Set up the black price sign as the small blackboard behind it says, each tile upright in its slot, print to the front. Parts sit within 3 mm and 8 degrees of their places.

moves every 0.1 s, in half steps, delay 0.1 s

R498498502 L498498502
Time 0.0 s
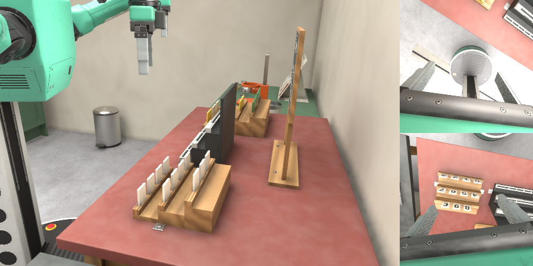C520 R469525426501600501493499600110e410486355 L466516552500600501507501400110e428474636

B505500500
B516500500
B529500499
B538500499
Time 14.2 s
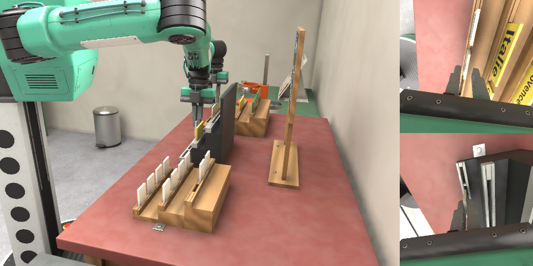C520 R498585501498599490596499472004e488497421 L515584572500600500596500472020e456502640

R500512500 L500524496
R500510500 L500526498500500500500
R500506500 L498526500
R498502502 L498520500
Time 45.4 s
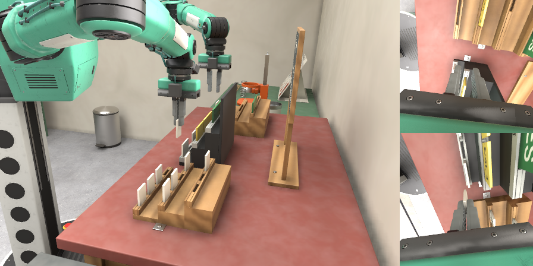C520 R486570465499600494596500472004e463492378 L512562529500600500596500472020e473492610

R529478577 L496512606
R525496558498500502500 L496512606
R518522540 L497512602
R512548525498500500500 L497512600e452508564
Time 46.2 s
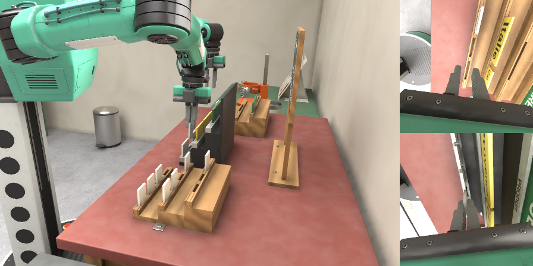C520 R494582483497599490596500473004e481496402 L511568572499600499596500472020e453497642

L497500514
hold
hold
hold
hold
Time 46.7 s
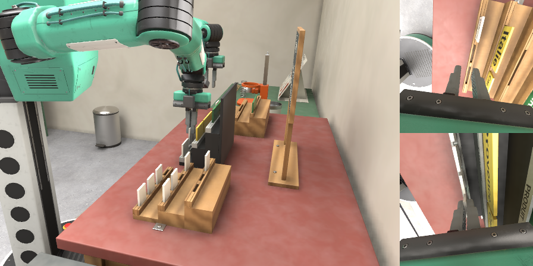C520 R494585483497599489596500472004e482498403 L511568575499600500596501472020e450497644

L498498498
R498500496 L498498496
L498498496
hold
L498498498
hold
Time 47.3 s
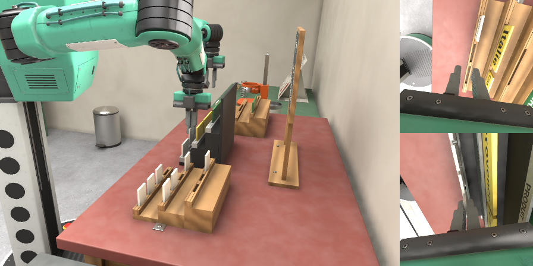C520 R494585483497599489596500472004e481498403 L511568574499600500596501472020e450497644

hold
R496504500
R496510502502500500500
R496512502e503502506
R498510500e503500506
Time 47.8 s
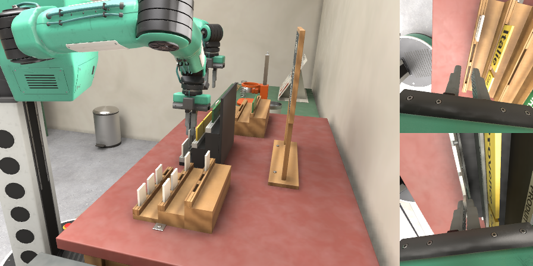C520 R493587483497599490596500472004e481499403 L511568574499600500596501472020e450497644

Re502504502
R498504502
R500504504
R500506504
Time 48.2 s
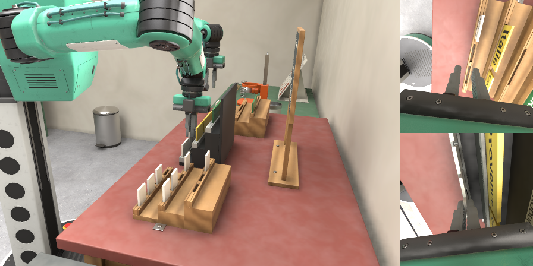C520 R493588483497599490596500472004e482499403 L511568574499600500596501472020e451497644

R498510500508500497500
R496516498516500495500
R496520496518500496500
R496524496514500495500
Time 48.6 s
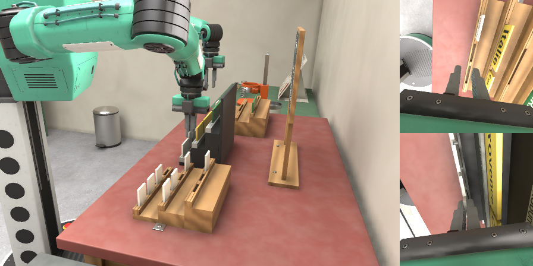C520 R493588482500600496596499472004e480500400 L511568574499600500596501472020e451497644

R496522498508500499500
hold
hold
hold
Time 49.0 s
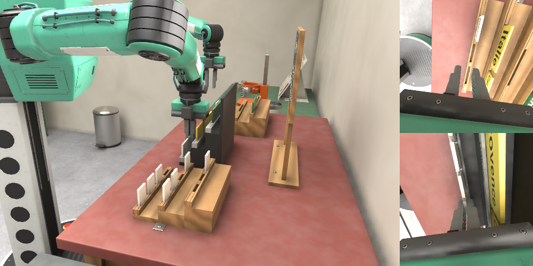C520 R493591482500600500596500472004e479503396 L511568574499600500596501472020e451497644

R498496500502500498516
R498498500
hold
R498498500
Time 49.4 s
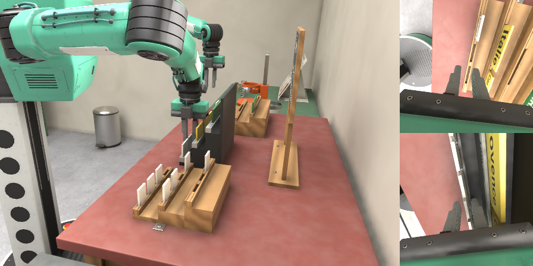C520 R493591482501600501596499472020e478503396 L511568574499600500596501472020e450497644

R498494500
R496476498
R493456491
R482436476
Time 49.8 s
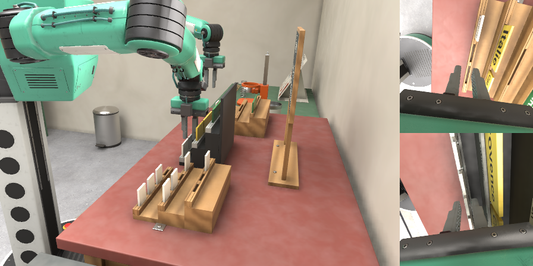C520 R493588482501600501596500472020e478502396 L511568574499600500596501472020e450497644

R468424459e462458454
R455424444
R448430435498500500500
R448436433
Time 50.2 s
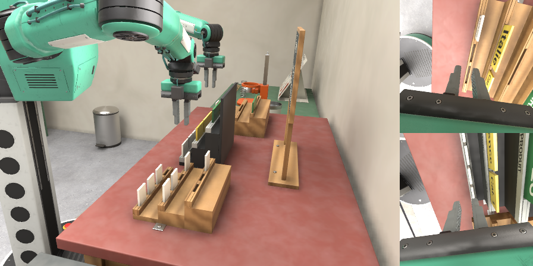C520 R485572472501600501596499472020e470493385 L511568574499600500596501472020e451497644

R452442437
R460458450 L498498500
R473472467
R485486485
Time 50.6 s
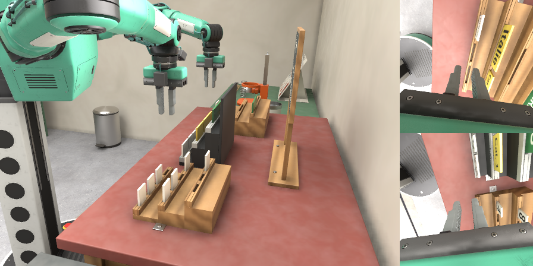C520 R476562460502600501596499472020e455490371 L511568574499600500596501472020e451497644

R494494495
hold
hold
hold
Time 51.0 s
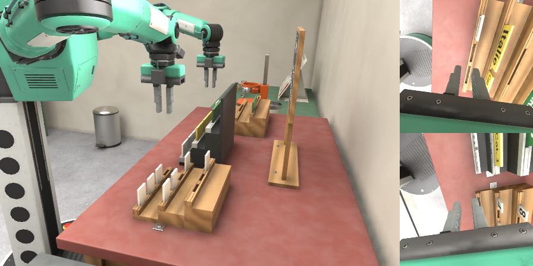C520 R475560458501600501596499472020e453490369 L511568574499600500596501472020e451497644

hold
hold
hold
hold
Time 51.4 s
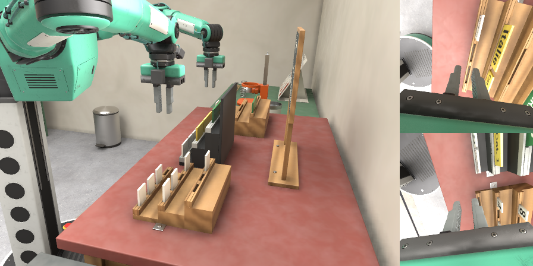C520 R475560458501600501596499472020e453490369 L511568574499600500596501472020e451497644

hold
hold
hold
hold
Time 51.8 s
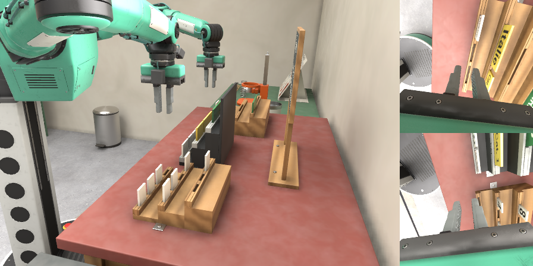C520 R475560458501600501596499472020e453490369 L511568574499600500596501472020e451497644

done
